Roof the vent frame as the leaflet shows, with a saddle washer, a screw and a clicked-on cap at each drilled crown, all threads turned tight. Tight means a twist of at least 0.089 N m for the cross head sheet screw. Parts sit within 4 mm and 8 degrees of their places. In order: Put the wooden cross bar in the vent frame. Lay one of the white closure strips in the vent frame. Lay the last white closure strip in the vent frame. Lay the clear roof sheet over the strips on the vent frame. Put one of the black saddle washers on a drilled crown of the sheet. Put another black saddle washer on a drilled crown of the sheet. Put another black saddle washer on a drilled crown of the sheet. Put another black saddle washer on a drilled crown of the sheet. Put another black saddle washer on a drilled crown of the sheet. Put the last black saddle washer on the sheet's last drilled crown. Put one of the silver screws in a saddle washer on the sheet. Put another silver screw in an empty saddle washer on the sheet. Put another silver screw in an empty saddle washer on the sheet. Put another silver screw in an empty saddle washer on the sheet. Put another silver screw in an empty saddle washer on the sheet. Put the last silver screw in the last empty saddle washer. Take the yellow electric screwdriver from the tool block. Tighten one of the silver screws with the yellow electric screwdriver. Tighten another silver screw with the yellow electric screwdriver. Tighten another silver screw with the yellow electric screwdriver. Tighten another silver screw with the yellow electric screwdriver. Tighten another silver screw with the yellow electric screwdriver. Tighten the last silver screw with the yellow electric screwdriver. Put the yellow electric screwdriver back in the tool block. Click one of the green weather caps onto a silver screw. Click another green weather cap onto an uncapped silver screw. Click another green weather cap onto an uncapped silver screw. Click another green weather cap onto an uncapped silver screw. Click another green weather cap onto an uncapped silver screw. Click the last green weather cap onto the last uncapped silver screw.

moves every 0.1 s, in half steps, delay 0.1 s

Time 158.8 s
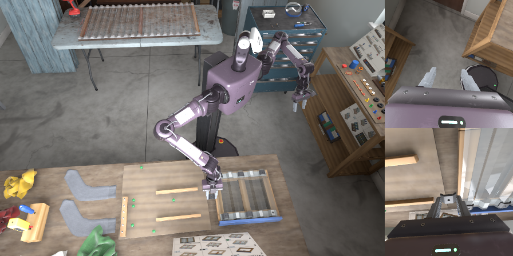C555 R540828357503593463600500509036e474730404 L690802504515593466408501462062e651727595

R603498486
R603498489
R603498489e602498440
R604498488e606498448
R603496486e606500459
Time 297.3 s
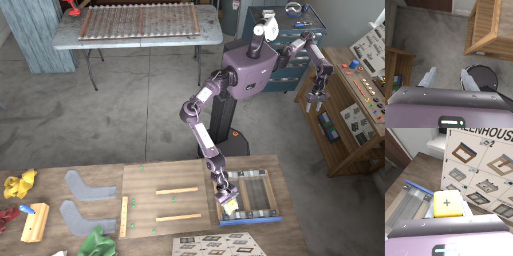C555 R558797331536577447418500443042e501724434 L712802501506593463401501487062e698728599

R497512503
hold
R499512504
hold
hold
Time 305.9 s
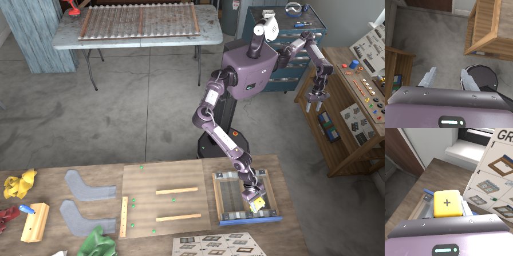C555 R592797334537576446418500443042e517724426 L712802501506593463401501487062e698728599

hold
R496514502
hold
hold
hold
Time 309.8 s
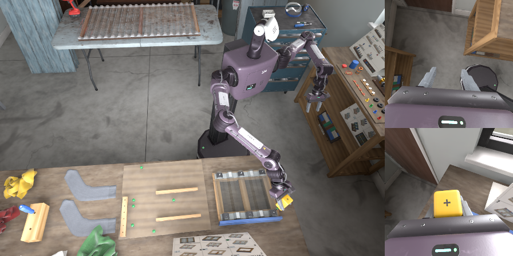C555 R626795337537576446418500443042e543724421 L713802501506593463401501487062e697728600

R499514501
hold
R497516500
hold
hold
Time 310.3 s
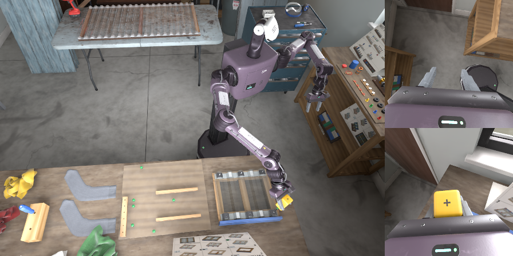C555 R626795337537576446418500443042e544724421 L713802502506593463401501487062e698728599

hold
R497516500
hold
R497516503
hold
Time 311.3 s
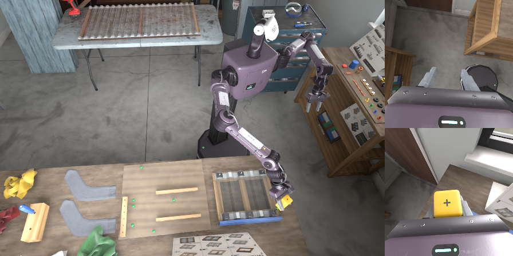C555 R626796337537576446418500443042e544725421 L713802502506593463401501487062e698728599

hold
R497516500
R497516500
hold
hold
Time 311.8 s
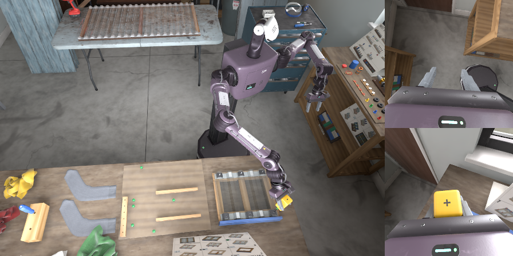C555 R626796337537576446418500443042e544725421 L713802502506593463401501487062e698728599

hold
R497516503
hold
R497516500
R497516500
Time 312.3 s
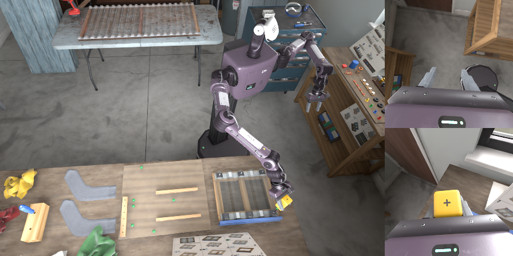C555 R626797337537575446418500443042e544725421 L713802502506593463401501487062e698728599

hold
hold
R496516502
hold
hold
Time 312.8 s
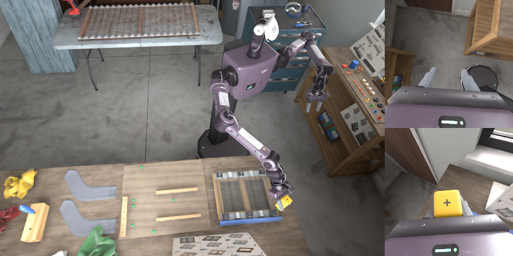C555 R626797337537576446418500443042e544725421 L713802502506593463401501487062e698728599

R499516501
hold
hold
hold
hold
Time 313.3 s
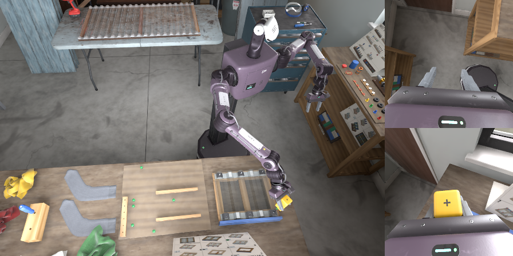C555 R626797337537576446418500443042e544726421 L713802502506593463401501487062e698728599

hold
hold
hold
hold
hold
hold
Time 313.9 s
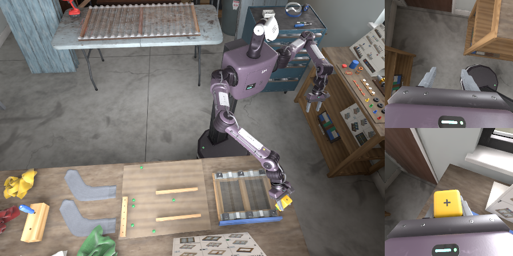C555 R626797337538575446418500443042e544726421 L713802501506593463401501487062e698728600

R496514502
hold
hold
R496508502
R496502502501504499500
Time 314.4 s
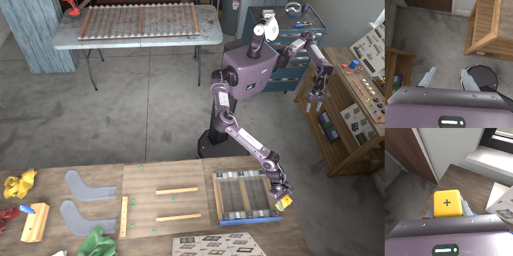C555 R626797337538575447419500441042e544726421 L713802502506593463401501487062e698728600

R496500502501498499500
R497496503501492499500
R497492503500492500500
R499486504500494500500
R497478503
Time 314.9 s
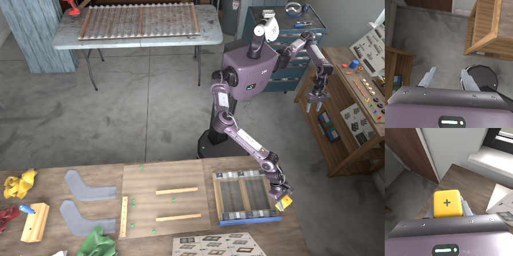C555 R626797337541576449422500438042e542725421 L713802501506593463401501487062e697728600

R497472506
R495468517e493480502
R496466534500502500500e480478504
R492478564e463482504
R489492591500504500500e451492506
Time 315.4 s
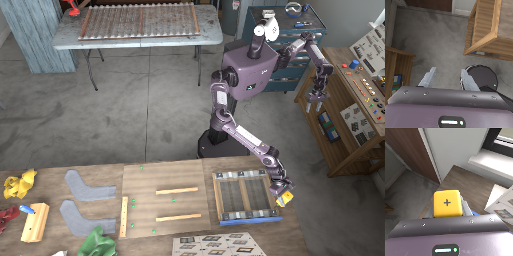C555 R626790345541576449422500438042e536720422 L713802501506593463401501487062e697728600

R488498604e448496509
R490498605500502500500e459494509
R490500605500504500500e468494508
R490500605e475496507
R490500605501504499500e482496505
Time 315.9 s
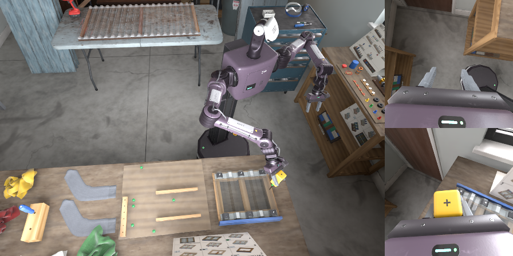C555 R623790373539575447420500441042e524719424 L713802501506593463401501487062e697728600

R490500605e489498503
R491500598500502500500e500498500
R490500587500502500500e507494498
R494500562500502500500e511496497
R494500538500502500500
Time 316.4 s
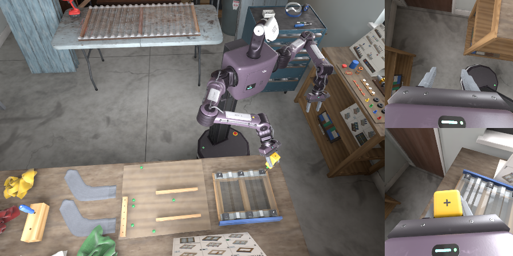C555 R621790397538575446418500443042e522717425 L713802501506593463401501487062e697728600

R496498519
R497498506
hold
hold
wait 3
R497506503
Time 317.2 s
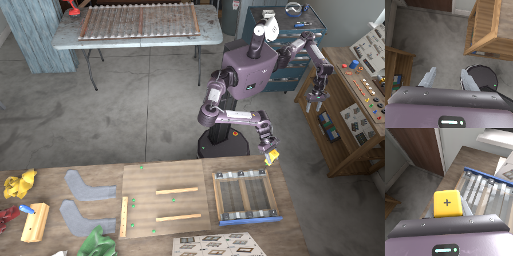C555 R621790399538575446418500443042e523718424 L713802501506593463401501487062e697728600

R496514504
R496516502
R496514502
R496514502
R496512502
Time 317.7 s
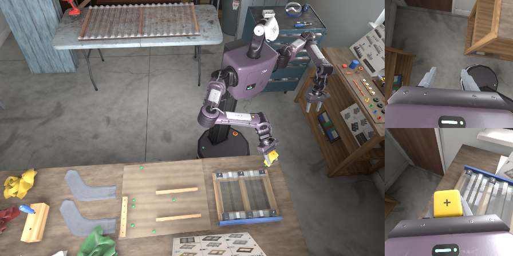C555 R621795399538575446418500443042e523720424 L713802501506593463401501487062e697728600

R499510501
R499512501
R497514500
hold
hold
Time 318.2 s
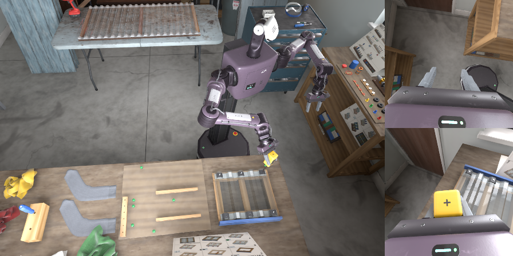C555 R621795399538575446418500443042e524720424 L713802502506593463401501487062e698728599

hold
R496514502
hold
hold
R497514500
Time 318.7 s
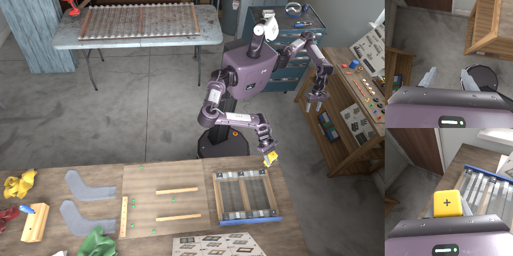C555 R621796399538575446418500443042e523720424 L713802501506593463401501487062e698728599

hold
hold
R497514503
hold
hold
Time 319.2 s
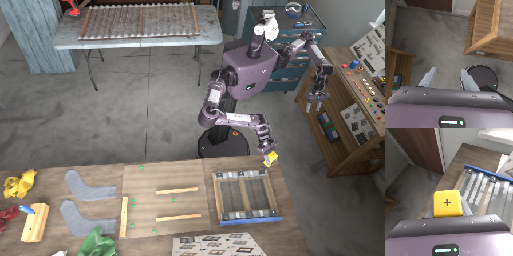C555 R621796399537575446418500443042e524721424 L713802501506593463401501487062e698728599

hold
R497512500
hold
R496512502
hold
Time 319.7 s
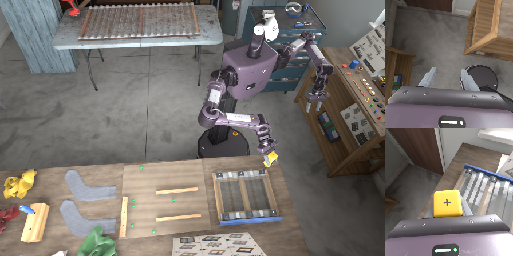C555 R621797399537575446418500443042e524721424 L713802501506593463401501487062e698728599

R496512502
hold
R497512500
hold
R499512501
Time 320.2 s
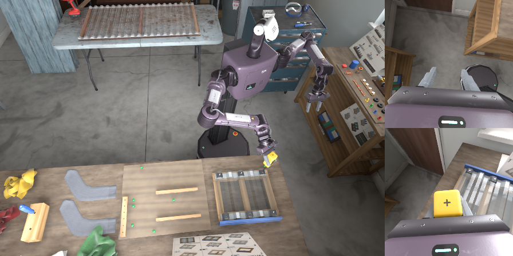C555 R621797399538575446418500443042e523721424 L713802501506593463401501487062e698728599

hold
R496512502
hold
hold
R499512501
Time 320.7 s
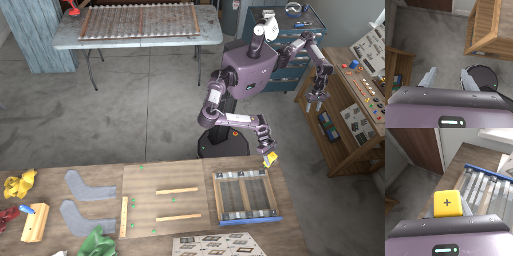C555 R621797399538575446418500443042e523721424 L713802501506593463401501487062e698728599

hold
hold
hold
R496514502
hold
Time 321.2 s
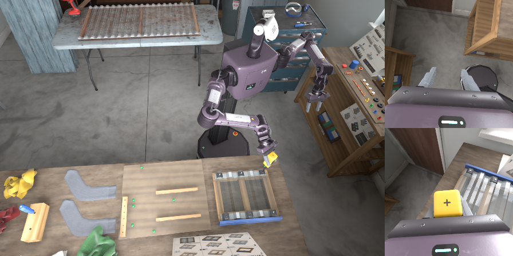C555 R621797399538575446419500442042e523721424 L713802501506593463401501487062e698728599

hold
hold
R494508500
R494504500
R497500500501498499500
R499498501501492499500
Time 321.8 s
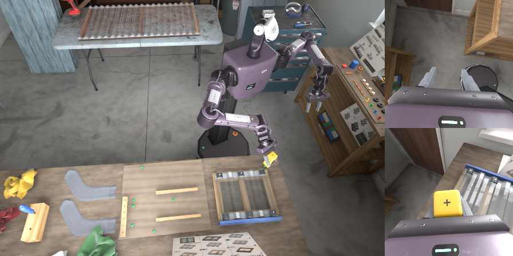C555 R621797399538575446419500442042e523721424 L713802501506593463401501487062e698728599

R497494503500492500500
R497488503499494499500e496488502
R497482503e499486501
R497478503
R493470502
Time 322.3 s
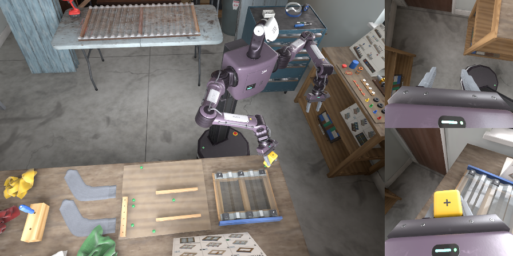C555 R621796399542575449422500437042e520720425 L713802501506593463401501487062e697729600

R480464501
R449474496500504500500
R416490493500506500500
R401498492500506500500
R398500492500506500500e409518554
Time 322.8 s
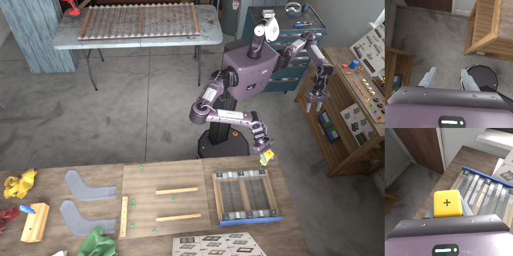C555 R611790399540575448421500439042e509719430 L713802501506593463401501487062e697729600

R408500494500504500500e417514560
R421500494500504500500
R443500496500504500500
R466498498
R484498499
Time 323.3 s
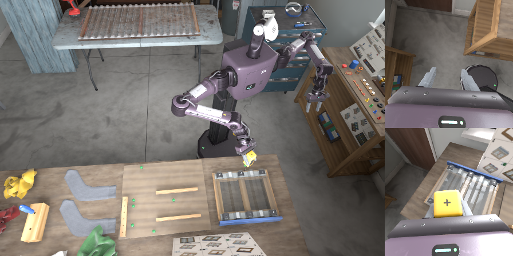C555 R588790397538575446418500443042e488724445 L712802501506593463401501487062e698728600

hold
hold
hold
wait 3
R497506503
R497514503
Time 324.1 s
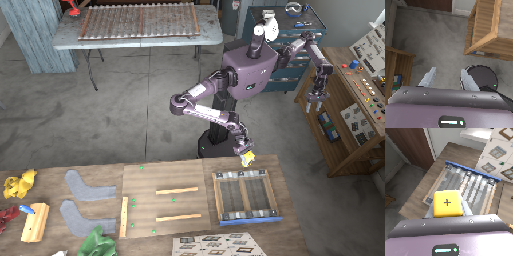C555 R587790396538575446418500443042e487725447 L712802501506593463401501487062e698728599

R497516503
R497514503
R497514503
R497512503
R499510501
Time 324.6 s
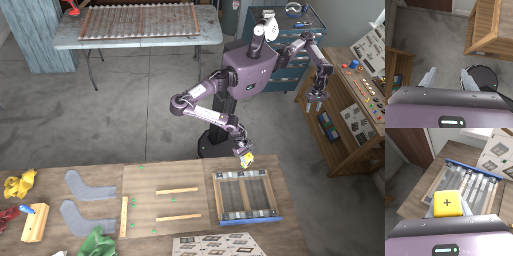C555 R586795396538575446418500443042e487726447 L712802501506593463401501487062e698728599

R499514501
hold
R497516500
R497516500
hold
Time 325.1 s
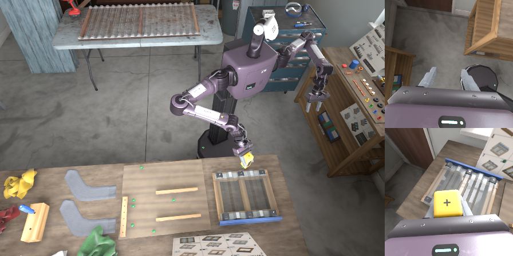C555 R587795397538575446418500443042e487726446 L713802502506593463401501487062e698728599

R499516501
hold
hold
R497516500
hold
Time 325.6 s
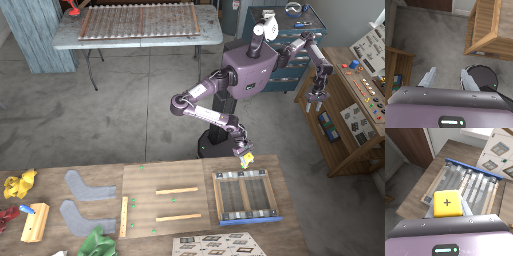C555 R587796397537575446418500443042e487726446 L713802501506593463401501487062e698728599

hold
hold
R499514501
hold
R497514503
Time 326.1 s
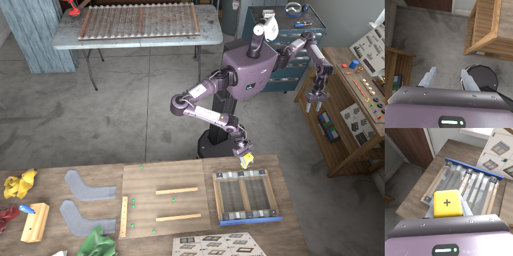C555 R587796396538575446418500443042e487726446 L713802501506593463401501487062e698728599

hold
hold
hold
R497512500
R499512501
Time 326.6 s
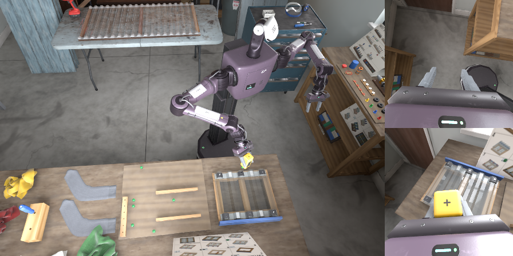C555 R587797397538575446418500443042e487726446 L712802501506593463401501487062e698728599

R499512501
R499512501
hold
R497512500
hold
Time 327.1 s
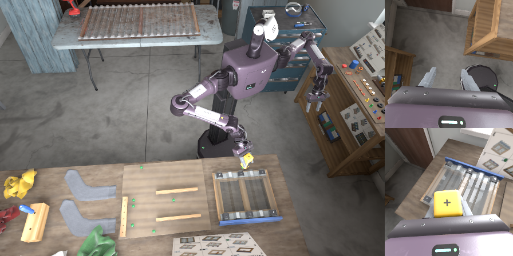C555 R587797396538575446418500443042e487726446 L713802501506593463401501487062e698728599

R499512501
R499512501
hold
R496512502
hold
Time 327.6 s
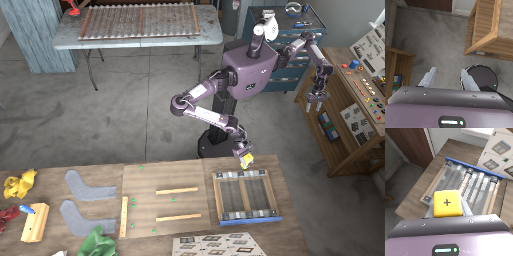C555 R587797396538575446418500442042e487726446 L713802501506593463401501487062e698728599

hold
hold
hold
R497514500
hold
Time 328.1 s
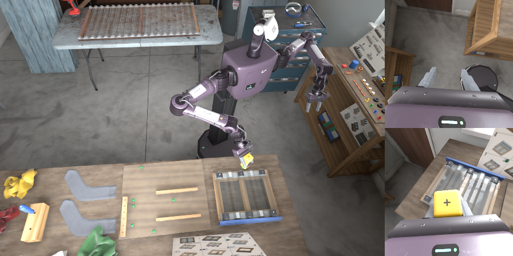C555 R587797397539575447419500441042e487726446 L713802501506593463401501487062e698728599

hold
hold
R496508502
R496504502
R497500503501498499500
R499498501500492497500
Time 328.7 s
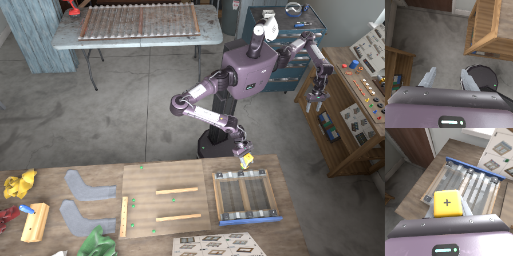C555 R587797396539575447419500441042e486727447 L713802501506593463401501487062e698728599

R499494504499492499500
R499488504500496500500
R499482501500498500500
R499478501
R493470502
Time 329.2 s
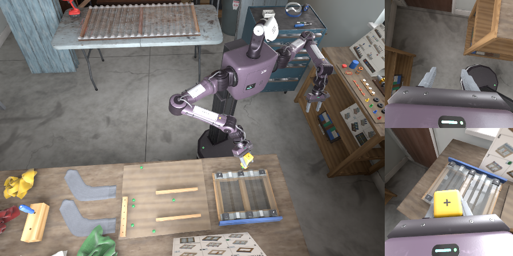C555 R587796397542575449422500438042e485727448 L712802501506593463401501487062e698728599

R480464501
R450474498500504500500
R419490496500506500500
R402498494499506499500
R399500494499506499500e457530596
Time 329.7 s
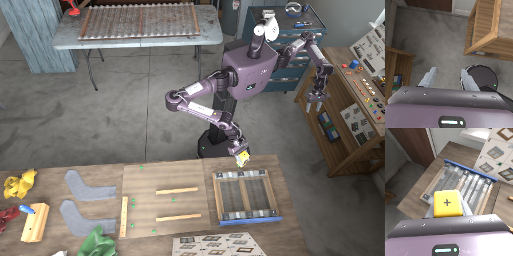C555 R577790396540575448421500439042e478729458 L713802501506593463401501487062e698728600

R408500494500504500500e468530585
R422500493500504500500
R443502496
R466498498500502500500
R484496499
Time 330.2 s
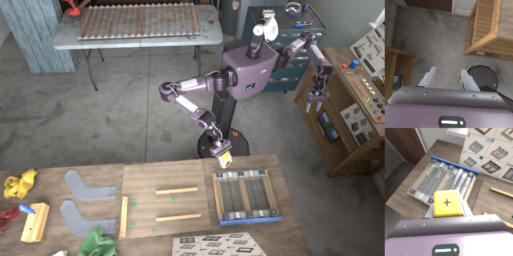C555 R553790394539575446418501443042e470735481 L712802501506593463401501487062e698728599

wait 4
R500498503
hold
R500498503
hold
hold
hold
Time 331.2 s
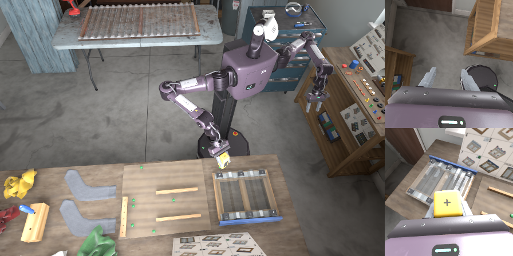C555 R552790393538575446418501443042e470735481 L712802501506593463401501487062e698728599

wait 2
R497506503
R496514504
R496516504
R499514504
R499514504
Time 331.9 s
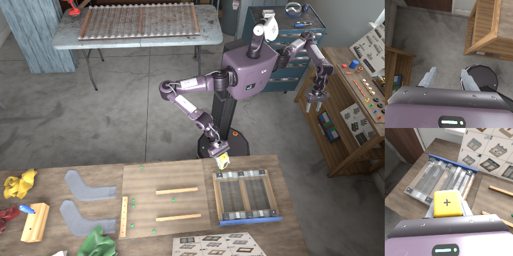C555 R552794394538575446418501443042e470735482 L712802501506593463401501487062e698728599

R499512501
R499510501
R499512501
R499514501
hold
